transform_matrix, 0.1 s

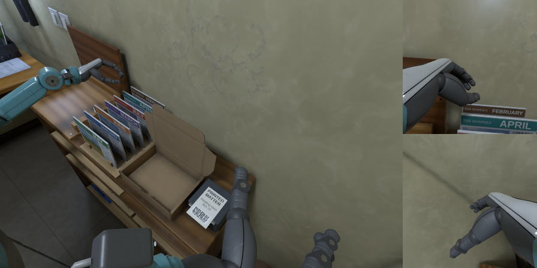R 498 -372 476, 96 26 -10, 23 -93 -28, 96, tips 15 -12 123, 21 106 124, 4 106 125. L 646 366 239, 66 -55 -52, -75 -50 -44, 19, tips 15 -30 125, 21 -64 125, 4 -64 125. Base. Camera 350 -372 700, 51 47 -72, 72 -70 6
right matrix: 0.165 0.228 0.960 0.498 -0.245 -0.933 0.264 -0.372 0.955 -0.279 -0.098 0.476; gripper: 0.096; thumb: 0.015 -0.012 0.123; index: 0.021 0.106 0.124; middle: 0.004 0.106 0.125
left matrix: 0.019 -0.752 0.659 0.646 -0.676 -0.496 -0.545 0.366 0.736 -0.435 -0.518 0.239; gripper: 0.019; thumb: 0.015 -0.030 0.125; index: 0.021 -0.064 0.125; middle: 0.004 -0.064 0.125
base: 0.000 0.000 0.000

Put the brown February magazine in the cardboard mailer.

right matrix: 0.165 0.229 0.959 0.498 -0.246 -0.933 0.265 -0.372 0.955 -0.279 -0.098 0.476
left matrix: 0.133 -0.793 0.595 0.680 -0.725 -0.487 -0.487 0.390 0.676 -0.366 -0.639 0.221; index: 0.021 -0.063 0.125; middle: 0.004 -0.064 0.126
